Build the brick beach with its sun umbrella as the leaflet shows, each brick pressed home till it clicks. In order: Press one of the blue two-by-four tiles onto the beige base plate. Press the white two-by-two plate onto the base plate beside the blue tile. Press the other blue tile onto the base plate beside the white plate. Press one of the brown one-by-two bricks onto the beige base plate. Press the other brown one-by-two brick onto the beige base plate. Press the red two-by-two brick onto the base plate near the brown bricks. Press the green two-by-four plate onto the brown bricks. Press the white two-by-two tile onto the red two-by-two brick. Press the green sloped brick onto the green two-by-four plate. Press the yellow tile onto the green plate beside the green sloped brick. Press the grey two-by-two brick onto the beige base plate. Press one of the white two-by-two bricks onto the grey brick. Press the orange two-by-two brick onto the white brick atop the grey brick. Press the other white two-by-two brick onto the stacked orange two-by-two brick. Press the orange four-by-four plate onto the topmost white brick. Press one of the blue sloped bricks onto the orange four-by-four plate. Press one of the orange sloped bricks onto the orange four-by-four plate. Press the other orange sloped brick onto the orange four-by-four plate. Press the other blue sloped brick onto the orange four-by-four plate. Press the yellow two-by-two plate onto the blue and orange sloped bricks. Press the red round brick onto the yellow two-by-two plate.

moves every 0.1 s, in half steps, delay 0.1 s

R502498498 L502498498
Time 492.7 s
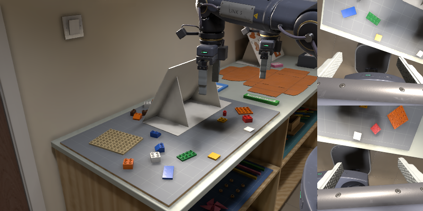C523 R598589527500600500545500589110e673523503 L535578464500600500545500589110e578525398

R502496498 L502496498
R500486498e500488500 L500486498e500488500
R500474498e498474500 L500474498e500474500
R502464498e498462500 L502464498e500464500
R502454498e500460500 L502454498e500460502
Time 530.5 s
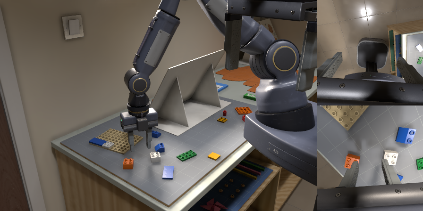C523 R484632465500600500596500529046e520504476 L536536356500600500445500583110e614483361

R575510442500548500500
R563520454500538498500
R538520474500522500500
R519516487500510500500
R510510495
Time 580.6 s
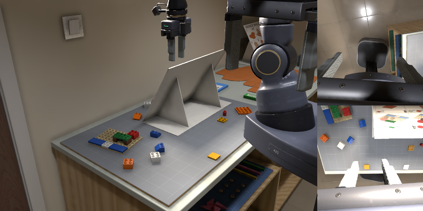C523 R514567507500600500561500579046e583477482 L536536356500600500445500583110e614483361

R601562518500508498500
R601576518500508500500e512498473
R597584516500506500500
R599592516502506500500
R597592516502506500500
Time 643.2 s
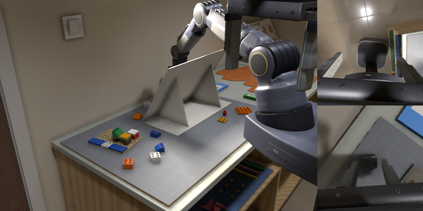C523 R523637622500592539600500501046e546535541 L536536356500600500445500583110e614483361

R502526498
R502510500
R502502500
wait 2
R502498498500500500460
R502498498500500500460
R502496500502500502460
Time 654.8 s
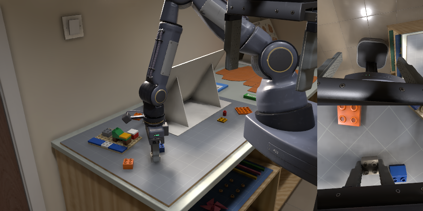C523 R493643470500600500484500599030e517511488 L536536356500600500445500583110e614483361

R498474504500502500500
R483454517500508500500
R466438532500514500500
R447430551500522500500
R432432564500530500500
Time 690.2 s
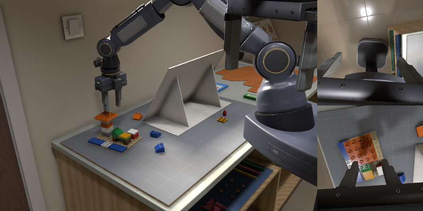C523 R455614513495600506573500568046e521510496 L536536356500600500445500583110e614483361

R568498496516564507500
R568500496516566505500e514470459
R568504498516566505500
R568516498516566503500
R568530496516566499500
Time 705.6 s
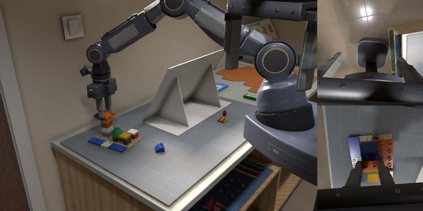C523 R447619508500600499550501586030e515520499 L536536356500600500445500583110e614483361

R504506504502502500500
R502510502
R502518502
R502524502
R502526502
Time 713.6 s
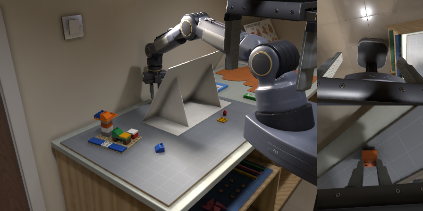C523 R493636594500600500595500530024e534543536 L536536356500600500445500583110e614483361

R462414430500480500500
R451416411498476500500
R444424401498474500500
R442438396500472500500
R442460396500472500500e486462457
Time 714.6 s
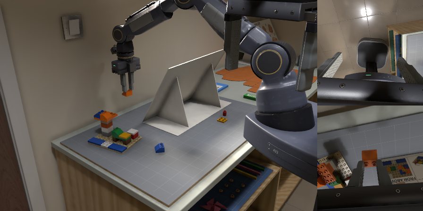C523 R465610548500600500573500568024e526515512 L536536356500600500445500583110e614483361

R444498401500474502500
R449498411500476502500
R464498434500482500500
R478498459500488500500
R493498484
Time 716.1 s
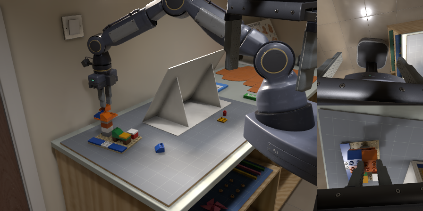C523 R447614518500600500551500586024e516520502 L536536356500600500445500583110e614483361

R504508498
R502504496
R500502498
R498504500
R500506500
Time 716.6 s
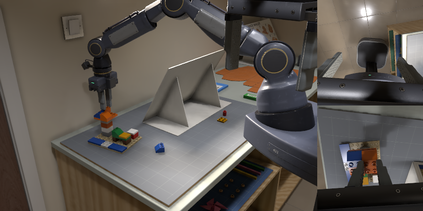C523 R447616517500600500551500586024e515521502 L536536356500600500445500583110e614483361

R502510500
hold
hold
R502504500500500500510
R502498500500500500507
hold
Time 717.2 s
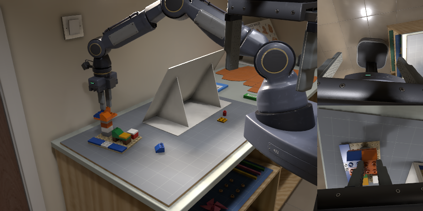C523 R447616517500600500551500586024e515522502 L536536356500600500445500583110e614483361

hold
hold
hold
R502490498
R502484500
R502484502
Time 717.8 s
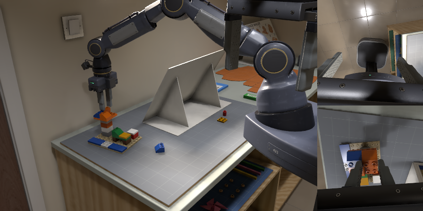C523 R447615517500600500551500586031e515521502 L536536356500600500445500583110e614483361

R500488502
R500492502
hold
hold
R504498498498500498497
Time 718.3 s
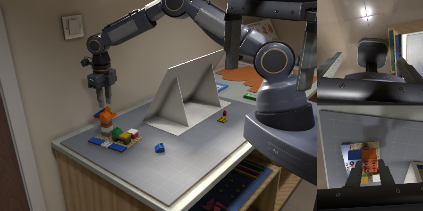C523 R446613518500600500551500586031e516521502 L536536356500600500445500583110e614483361

R502502498496500496500
R502504500496500492500
R502502500496500494500
hold
R504498500
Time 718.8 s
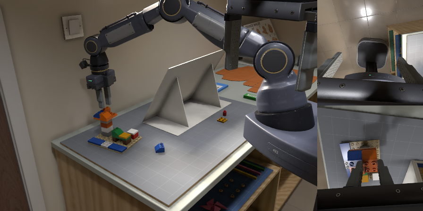C523 R446614518505600497551500586028e514524502 L535536356500600500445500583110e614483361

R504498500500500500484
hold
hold
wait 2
R502504498
R502510498
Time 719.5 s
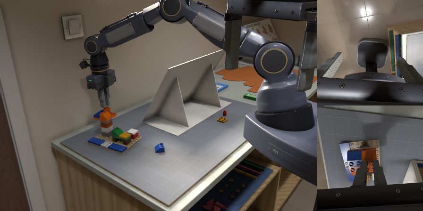C523 R446614518505600497551500586012e514524502 L536536356500600500445500583110e614483361

R504516500
R504518500
R504520500
hold
hold
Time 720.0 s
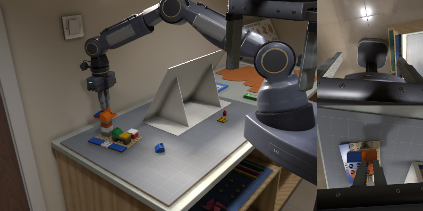C523 R446616518504600498551500586012e513526502 L536536356500600500445500583110e614483361

R504520498
R504522498
hold
R506524498
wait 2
R506516498500500500500
R506506498
R506490498502500502500
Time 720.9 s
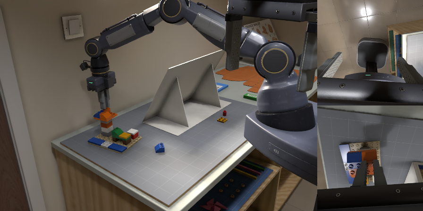C523 R446616518503600498551500586012e513525502 L536536355500600500445500583110e614483361

R504474498504500506500
R504466498
R504474498502500504500
R502488500
hold
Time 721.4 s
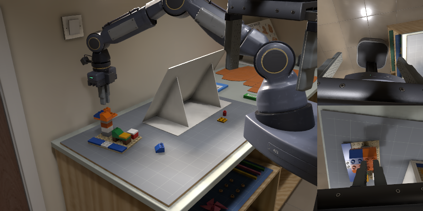C523 R446611518500600500551500586012e516520502 L536536356500600500445500583110e614483361

hold
hold
B501500500
B507504500
B518511500
B530519500
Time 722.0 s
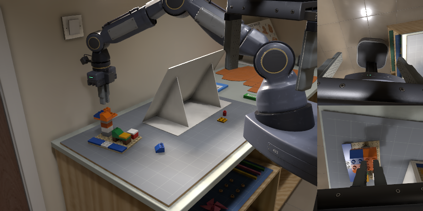C523 R446611517500600500551500586012e516520500 L535536355500600500445500583110e613483360

B540524500
B547528499
B548529499
B546528499
B542525500
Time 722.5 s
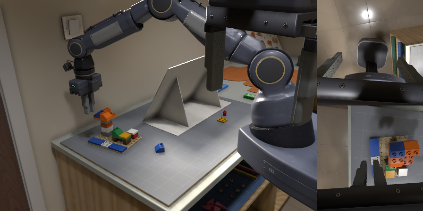C523 R435611494500600500551500586012e505520477 L524536331500600500445500583110e602483337

B532519500
B521513500
B509506500
hold
hold
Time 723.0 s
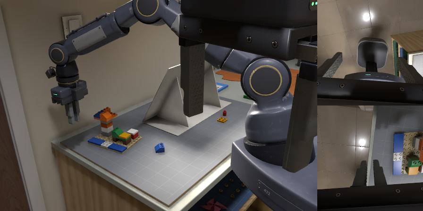C523 R427611478500600500551500586012e498519462 L516536315500600500445500583110e595483321

hold
hold
hold
hold
hold
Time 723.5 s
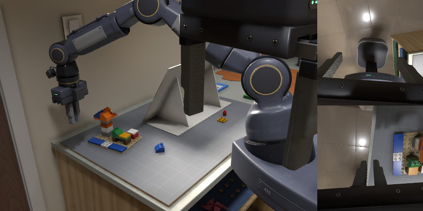C523 R427611478500600500551500586012e497520462 L516536316500600500445500583110e595483321

R510498501500508500527
R520498501500518500500
R538496502500534500500
R554498503500550500500
R564498506500560500500
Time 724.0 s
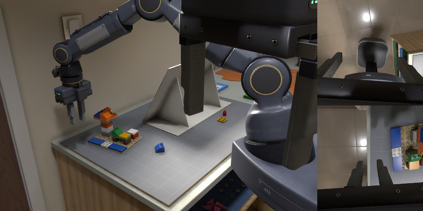C523 R430611479500600500559500580026e500516461 L516536316500600500445500583110e595483321

R568498506500566500500
R570496506500566500500
R572498506500566500500
R572498506500570500500
R572498506500570500500
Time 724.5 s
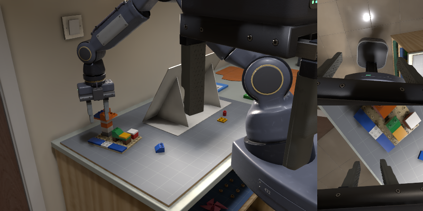C523 R450611480500600500596500527039e508504459 L516536316500600500445500583110e595483321

R572498506500568500500
R572498506500568500500
R570498506498568500500
R572500506498568500500
R570510506500566500500
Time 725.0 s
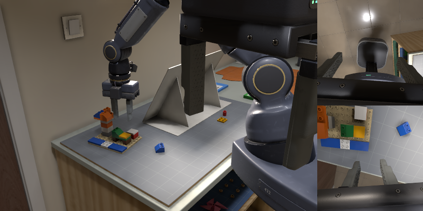C523 R469611482500600500592500461039e517495457 L516536316500600500445500583110e595483321

R570522506500568500500
R570536506500568498500
R572550508500568498500e491510512
R568556506500566500500
R562556506500558500500
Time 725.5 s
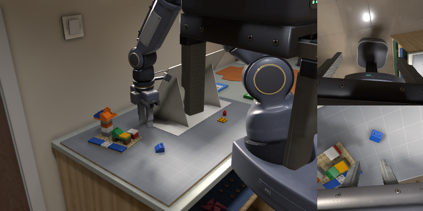C523 R488619484500600500550500413039e519494457 L516536316500600500445500583110e595483321

R548554505500544500500
R532548504500530500500
R518532501500516500500
R508520498
hold
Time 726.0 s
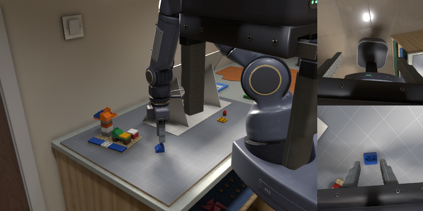C523 R498633485500600500515500401039e514501463 L516536316500600500445500583110e595483321

R502500500
hold
hold
R502504498
R502510498
R502516500
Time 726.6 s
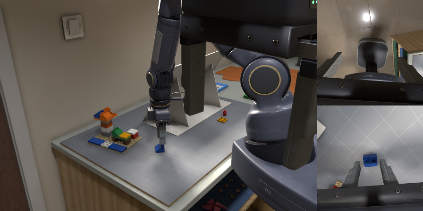C523 R499635485500600500514500401039e513502463 L516536316500600500445500583110e595483321

R502518500
R502512500
R502504500
hold
hold
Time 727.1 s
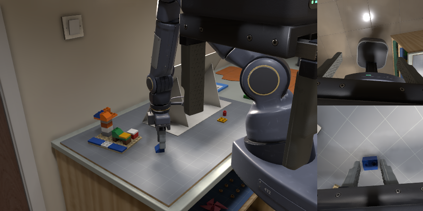C523 R499639485500600500514500401039e511505465 L516536316500600500445500583110e595483321

R502500500500500500461
hold
hold
hold
hold
hold
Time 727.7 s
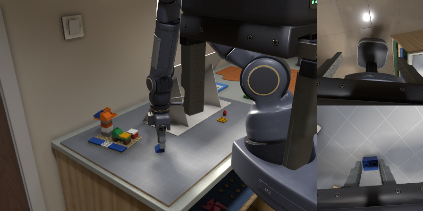C523 R499639485500600500514500401027e511505465 L516536316500600500445500583110e595483321

hold
hold
R502486498
R500472500502496500500
R494450504500486500500
R485430511500474500500
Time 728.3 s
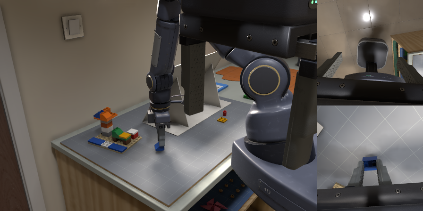C523 R499636485500600500515500401024e512503464 L516536316500600500445500583110e595483321

R473418518500458500500
R465416524500444500500
R460420528500436500500
R456426532500430500500
R454448529500430500500
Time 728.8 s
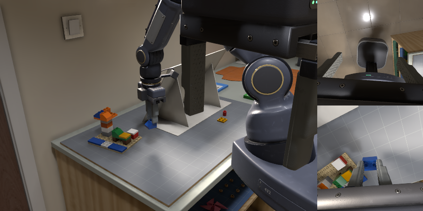C523 R490615491500600500556500417024e523492458 L516536316500600500445500583110e595483321

R454468529500430500500e499508518
R454486529500430500500
R456496530500430502500
R454498529500430502500
R456498530500430500500
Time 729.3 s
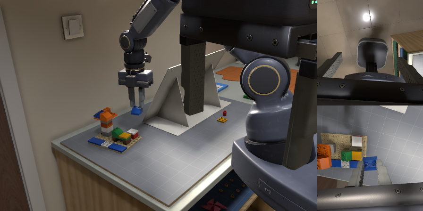C523 R478607498500600500593500463024e522495463 L516536316500600500445500583110e595483321

R456500530500430500500
R456498530500430502500
R456498528500432502500
R454498529502430502500
R454498529502430502500
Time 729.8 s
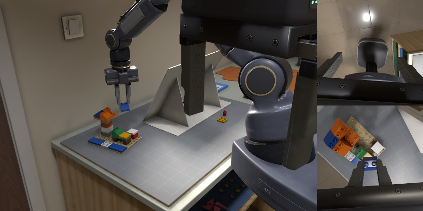C523 R464607507500600500593500536024e516503469 L516536316500600500445500583110e595483321

R458498528500432500500
R462500526500438500500
R469504520500450500500
R479508513500468502500
R492512508502484502500
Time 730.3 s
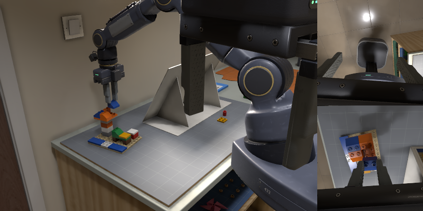C523 R453608515500600500557500582024e510514475 L516536316500600500445500583110e595483321

hold
R502500500500498500500
hold
hold
R502502498
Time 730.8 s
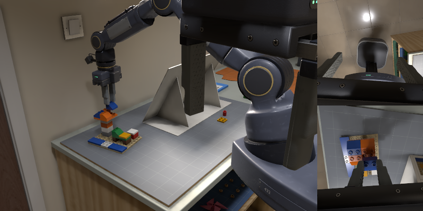C523 R451610516500600500551500586024e509516476 L516536316500600500445500583110e595483321

R502508498
R502516498
R502520498
R502518498
R502512498
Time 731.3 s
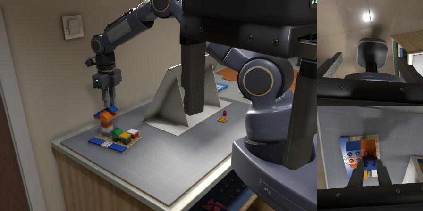C523 R451613516500600500551500586024e508518477 L516536316500600500445500583110e595483321

R500506498
R498502498
R498502500
R500504500
R502508500
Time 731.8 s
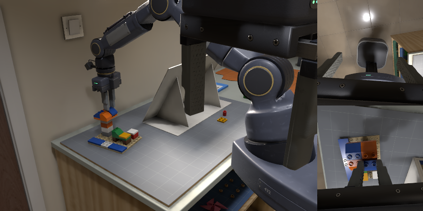C523 R450616515500600500551500586024e507519477 L517536316500600500445500583110e595483321

R502512498
hold
hold
R502506498
R504500498
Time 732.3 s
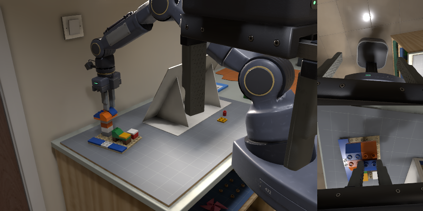C523 R450616515500600500551500586024e507519477 L517536316500600500445500583110e595483321

R504498498
R506498498
R506500498
hold
R502502500
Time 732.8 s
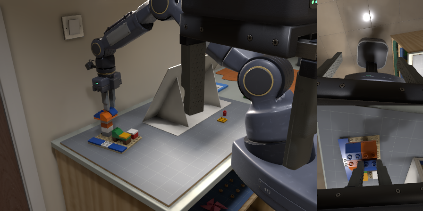C523 R451616515500600500551500586024e508519477 L516536316500600500445500583110e595483321

R502504500
R502508500
R502510500
R502512500
hold
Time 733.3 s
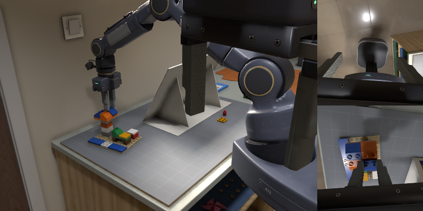C523 R451616515500600500551500586024e508519477 L517536316500600500445500583110e595483321

hold
R502504500
R502498500
hold
R502498502
R500500502
R500500500
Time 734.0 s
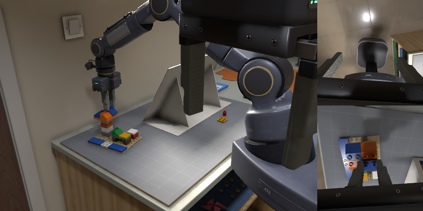C523 R450616516500600500551500586024e508519477 L516536316500600500445500583110e595483321

R502502498
R502502498
R502506498
R502508498
R502508498
